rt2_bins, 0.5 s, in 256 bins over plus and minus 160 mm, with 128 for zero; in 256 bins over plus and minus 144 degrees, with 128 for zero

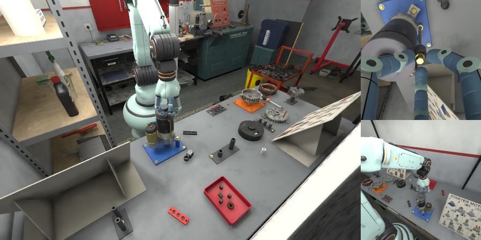R 339 -56 259, 0 0 -100, 76 -65 0, 19, tips 0 -17 146, 15 9 147, -15 9 147. Base. Camera 802 -302 658, -64 41 -65, 55 84 -1

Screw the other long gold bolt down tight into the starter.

0 128 128 128 128 128 184 222 128 128 128 128 128 128 128 128 128 128 128 128
